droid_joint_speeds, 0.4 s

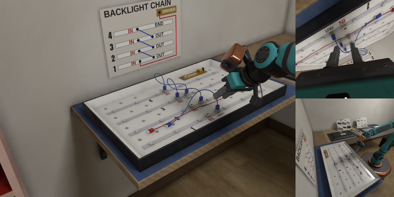R joints 36 -20 129 30 33 -21, 510 -257 112, 67 -16 -73, 47 84 25, 31. Camera 276 534 554, 49 -72 -48, -84 -53 -7

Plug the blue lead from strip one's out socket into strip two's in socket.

[0.02, 0.08, -0.10, 0.39, 0.30, 0.32, 0.72]
